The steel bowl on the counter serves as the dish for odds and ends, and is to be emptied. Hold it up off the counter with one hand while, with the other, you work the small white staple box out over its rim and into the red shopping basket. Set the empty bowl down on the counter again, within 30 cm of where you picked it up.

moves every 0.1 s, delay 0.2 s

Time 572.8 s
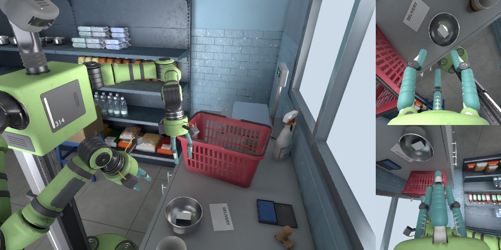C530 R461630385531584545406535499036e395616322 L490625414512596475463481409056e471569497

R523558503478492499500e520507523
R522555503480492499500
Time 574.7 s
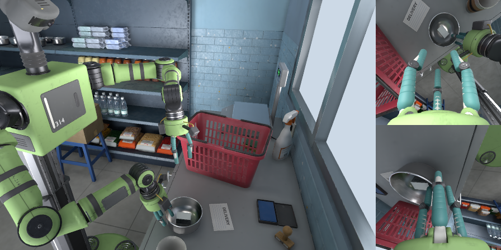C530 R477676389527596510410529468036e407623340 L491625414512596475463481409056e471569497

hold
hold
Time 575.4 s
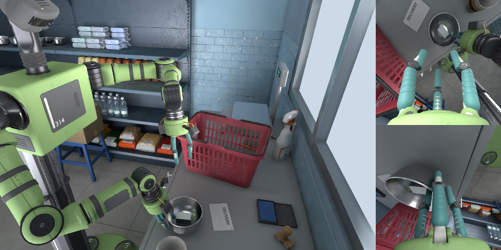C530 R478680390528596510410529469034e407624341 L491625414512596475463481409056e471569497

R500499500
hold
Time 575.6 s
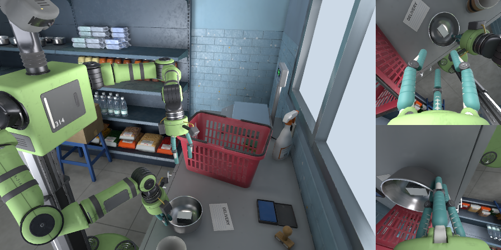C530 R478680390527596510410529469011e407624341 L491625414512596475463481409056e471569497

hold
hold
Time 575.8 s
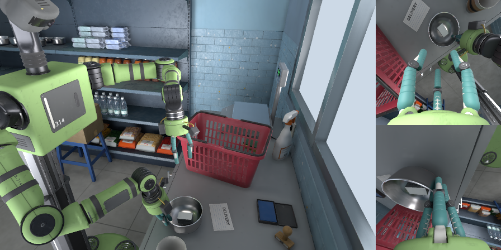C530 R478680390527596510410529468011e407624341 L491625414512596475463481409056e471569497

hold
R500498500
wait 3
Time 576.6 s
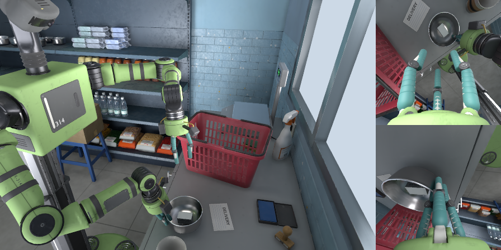C530 R478680390527596510410529468011e407624341 L491625414512596475463481409056e471569497

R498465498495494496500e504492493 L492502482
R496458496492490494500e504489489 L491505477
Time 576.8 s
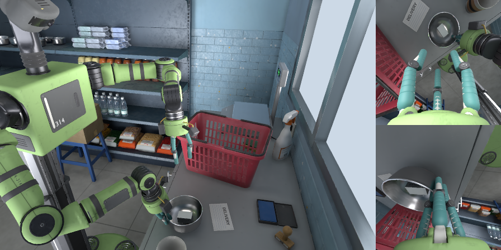C530 R478679390527596509410529468011e408623341 L490625414512596475463481409056e471569496

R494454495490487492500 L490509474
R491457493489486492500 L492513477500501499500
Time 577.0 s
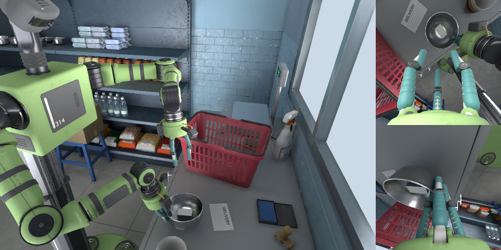C530 R478674389528596509410529467013e408622340 L490626411512596475462481409056e472569494

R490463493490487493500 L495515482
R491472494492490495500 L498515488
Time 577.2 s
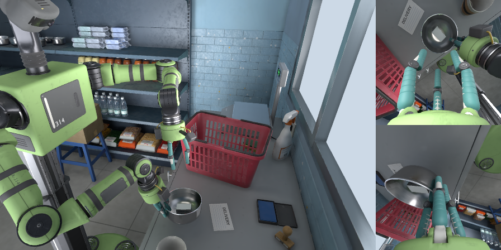C530 R477665389532595505415531458015e409620337 L488627406511596475462481409056e473569490

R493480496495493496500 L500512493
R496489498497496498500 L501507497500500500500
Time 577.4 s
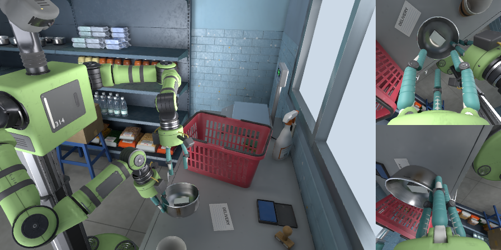C530 R476660388535594503419532450015e409617334 L487629403512596475462482409056e473570486

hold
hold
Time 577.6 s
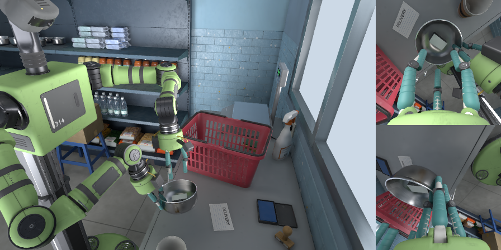C530 R474654386538592500424532444015e410616333 L486632401512596475461482410056e473572485

hold
hold
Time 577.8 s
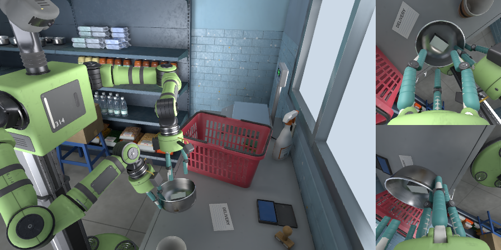C530 R473653386539592500425531442011e410615332 L487633401512596475461482410056e473572484

hold
hold
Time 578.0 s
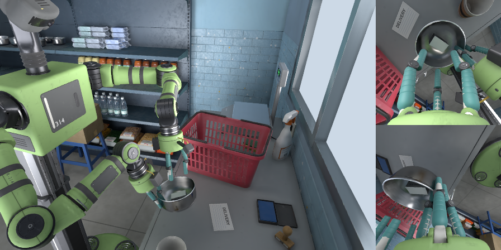C530 R474653386539592500425531442010e410615332 L487633401512596475461482410056e473572484

R500500500
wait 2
L502507497501501500500
L504516494502502500500
L507530490503503499500
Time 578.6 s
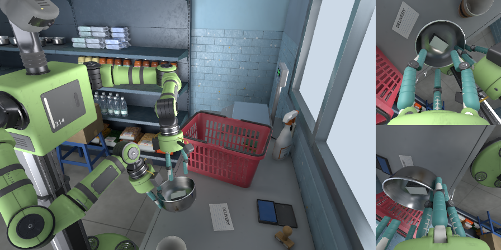C530 R474653386539592500425531442010e410615332 L487633401512596475461482410056e473572484

L508538488503504499500
L507539489
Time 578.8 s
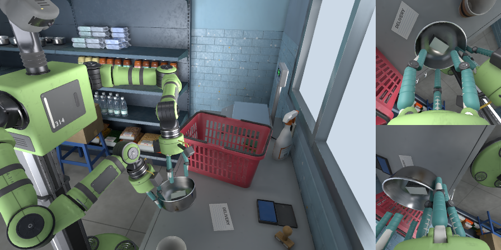C530 R474653386539592499425531442010e410615332 L488636400512597477460483410056e474573483

L505533492
L503525494
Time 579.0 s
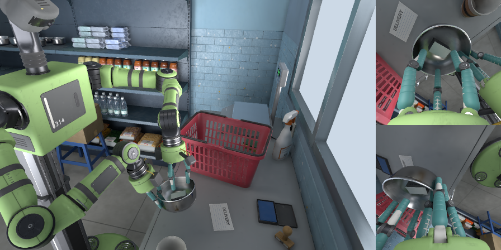C530 R474653386539592499425531442010e410615332 L489643398511597478458485411056e474576480

L502519496
L501512498
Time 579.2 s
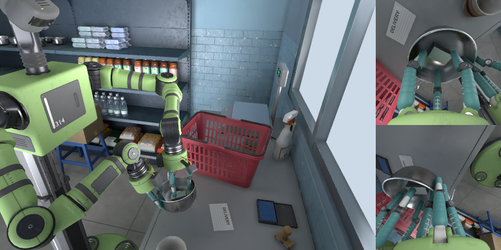C530 R474653386539592500425531442010e410615332 L490648396511597479457485411056e473579477

hold
L500502500
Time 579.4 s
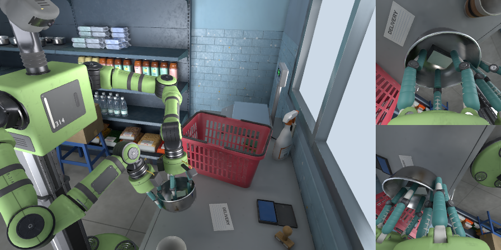C530 R474653386539592500425531442010e410615332 L490651395511597478457485411056e473581476

hold
L500500500500500500480
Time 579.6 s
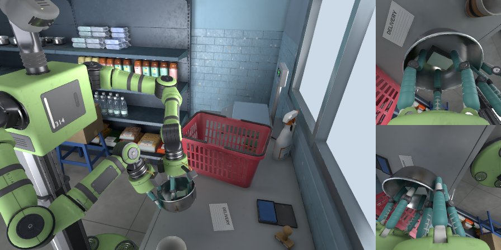C530 R474653386539592500425531442010e410615332 L490652395511597478457485411056e473582475

hold
hold
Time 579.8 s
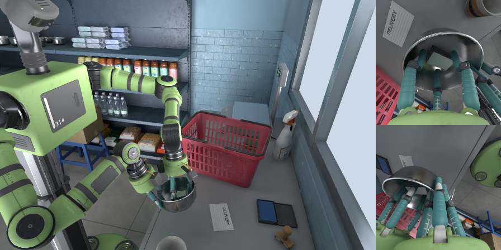C530 R474653386539592500425531442010e410615332 L490652395511597478457485411056e473582475

hold
hold
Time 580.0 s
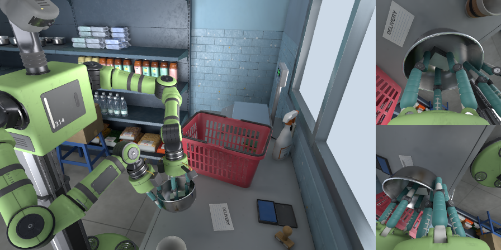C530 R474653386539592500425531442010e410615332 L490652395511597478457485411038e473582475

L499499500500500500496
hold
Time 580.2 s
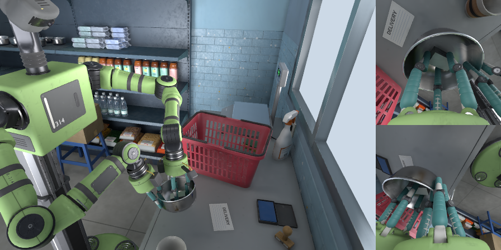C530 R474653386539592499425531442010e410615332 L490652395511597479457485411038e473582475

hold
L500500500
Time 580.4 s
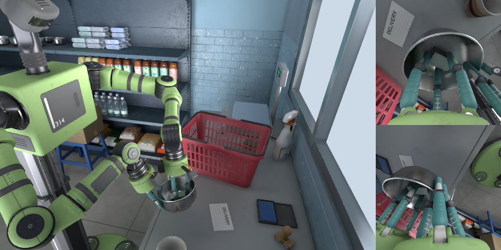C530 R474653386539592500425531442010e410615332 L490652395511597479457485411038e473582475

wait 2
L499495501
L498488503
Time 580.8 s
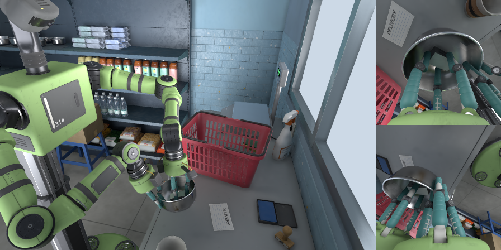C530 R474653386539592500425531442010e410615332 L490652395511597479457485411038e473582475

L498477505
L497468507
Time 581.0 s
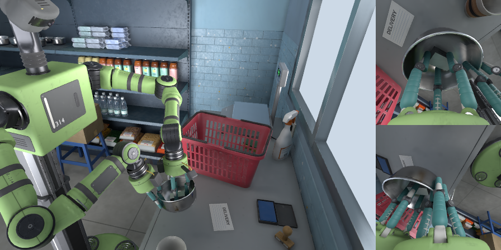C530 R474653386539592500425531442010e410615332 L490652395511597479457485411038e473582475

L495458509e502476513
L494452511e502470512
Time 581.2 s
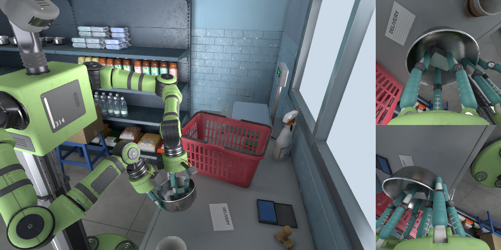C530 R474653386539592500425532442010e410615332 L490648396512597478457485411038e473581477

L494452511e501472512
L495458510501500500500
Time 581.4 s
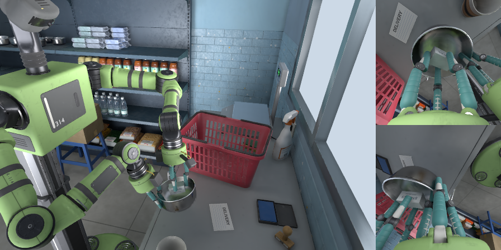C530 R474653386539592500425532442010e410615332 L489640398512597478457485411038e474577479

L496468507
L497477505
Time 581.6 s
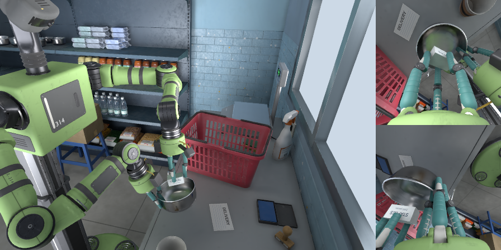C530 R474653386539592500425531442010e410615332 L488632400512597478457485411038e474572481

L498488503
L499494501
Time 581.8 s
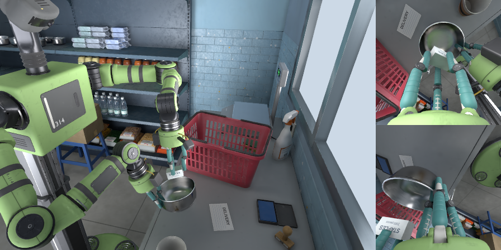C530 R474653386539592500425532442010e410615332 L488628401512597479457486411038e474569483

hold
hold
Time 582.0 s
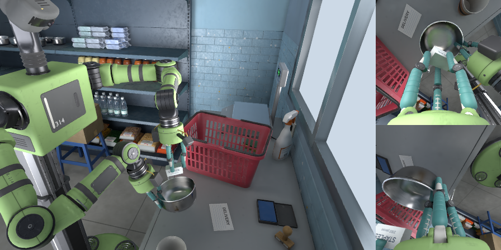C530 R474653386539592500425531442010e410615332 L487625402512597479457486411038e474567483

hold
L504496508
L509492517500499500500
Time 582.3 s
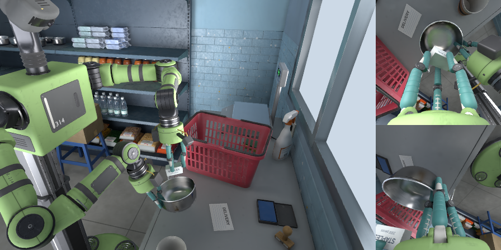C530 R474653386539592500425531442010e410615332 L487624402512597479457486411038e474567483

L517486532500497500500
L523483544500495499500
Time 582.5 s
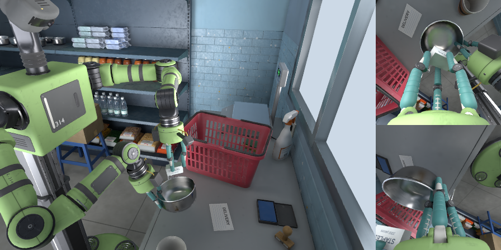C530 R474653386539592500425532442010e410615332 L488624403512597479457486411038e474567484

L528482554501492498500
L531483559501489498500
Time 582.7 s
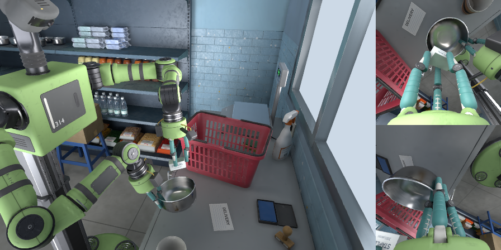C530 R474653386539592500425532442010e410615332 L491622408512597479459486410038e473566488

L532486560502485498500
L533488561502483498500
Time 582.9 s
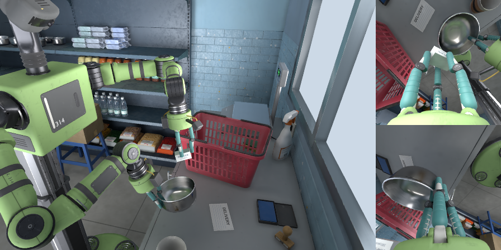C530 R474653386539592500425532442010e410615332 L495619418514597480463487408038e471565495

R500500500 L533491561502481497500e483496537
L533493563502480496500e483495533
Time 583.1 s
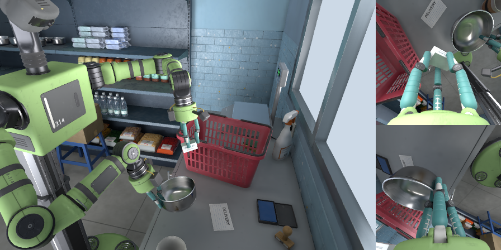C530 R474653386539592500425532442010e410615332 L501616428517597482471488405038e469565503

L533495563502479496500
L533496563502479496500
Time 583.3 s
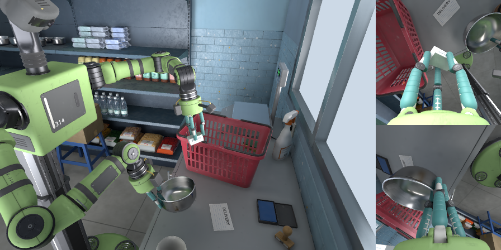C530 R474653386539592500425532442010e410615332 L507615439520597485482489402038e466564509

L533499563502480497500
L533502562502481497500
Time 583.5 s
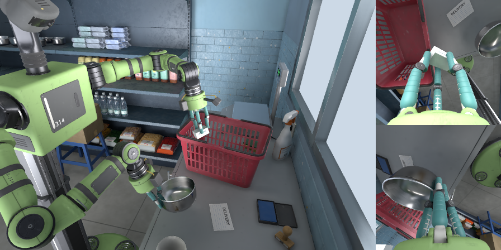C530 R474653386539592500425532442010e410615332 L512614450524596489494490401038e463563514

L532510560502482497500
L530520557502484497500
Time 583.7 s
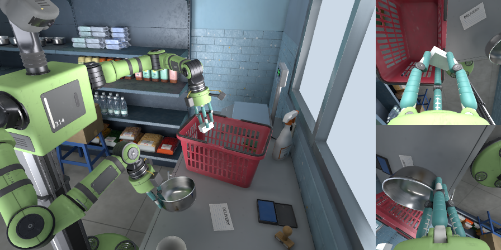C530 R474653386539592500425532442010e410615332 L516614458526596492503491400038e460564519

L526534550502488499500
L521547540501491501500
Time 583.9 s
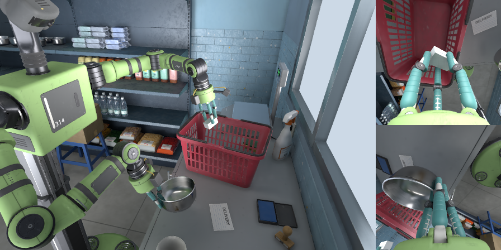C530 R474653386539592500425532442010e410615332 L523615471529596497516492402038e458565522

L514558527499495504500e501516499
L508565516498498507500e506518492
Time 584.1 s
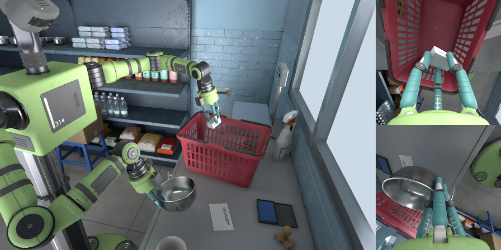C530 R474653386539592500425532442010e410615332 L527621480529596500523493403038e457567524

L503568506497500511500
L500569501496501513500
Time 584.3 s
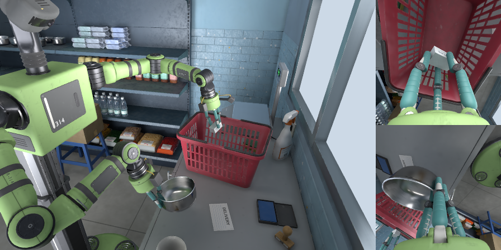C530 R474653386539592500425532442010e410615332 L529629484528596501526493404038e457570524

L499569499495501513500
L498569499496501512500
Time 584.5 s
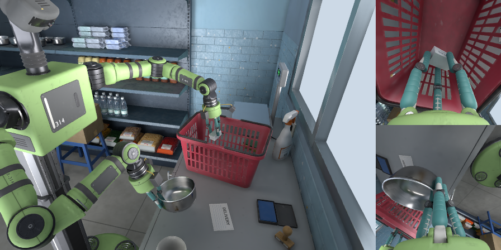C530 R474653386539592500425531442010e410615332 L530644485520598499527493404038e458573521

L498567499497501509500
L499563499498501506500
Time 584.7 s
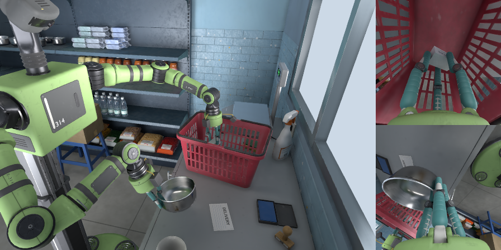C530 R474653386539592500425532442010e410615332 L530656485512599495527493404038e461578517

L499551500
L499538500
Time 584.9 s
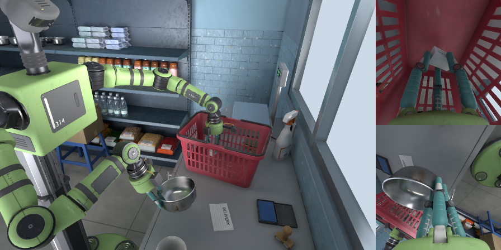C530 R474653386539592500425531442010e410615332 L530667485506600493527492404038e464584511

L500525501
L500516500
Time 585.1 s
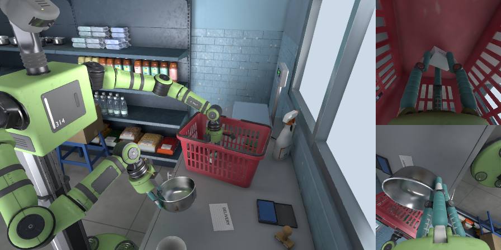C530 R474653386539592500425531442010e410615332 L529676485504600493526492404038e465590505

L500509501
L500504500500500500518
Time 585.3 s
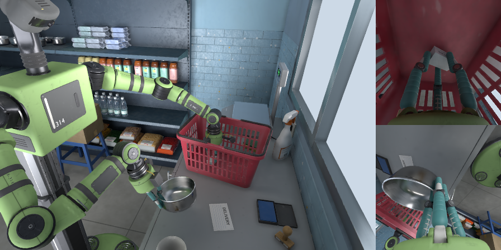C530 R474653386539592500425531442010e410615332 L529681485504600493526492404038e465593503

hold
hold
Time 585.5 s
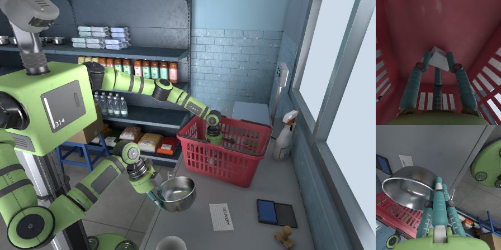C530 R474653386539592500425531442010e410615332 L529682485504600493526492404038e465594501

hold
hold
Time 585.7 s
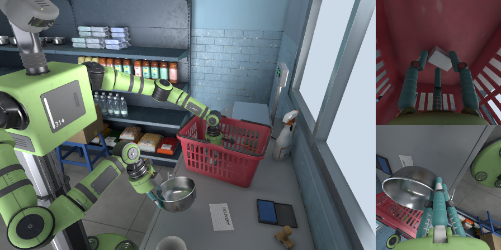C530 R474653386539592500425532442010e410615332 L529682485504600493526492404056e465595501

hold
R501502501501501500500 L500491500
R502506502502502502500 L500481500
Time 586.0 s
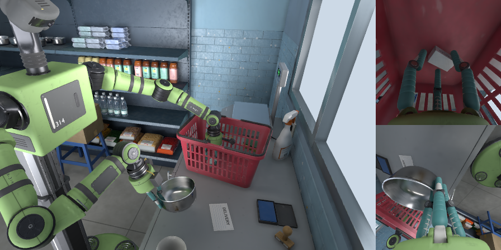C530 R474653386539592500425531442010e410615332 L529682485504600493526492404056e465595501

R504512504504505504500 L500465500
R505518505506507505500 L499452500500500499500
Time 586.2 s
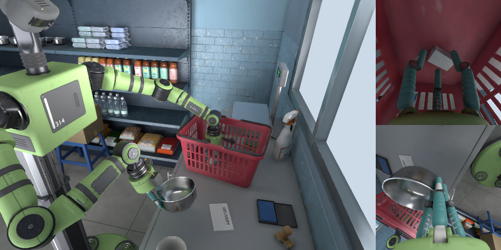C530 R474654386539592500424532443010e410615332 L529681485504600493526492404056e465594501

R506524506507510507500 L498440500501499496500
R506529506508511508500 L496434501502499493500
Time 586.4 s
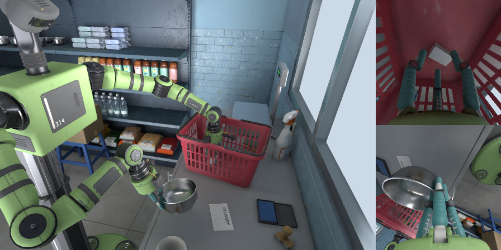C530 R475656387536593501422531445010e410616333 L530675485505600493526492404056e465591504

R505531506509512509500 L493432500503499491500
R504532504509512508500 L492431500503499490500e485466531
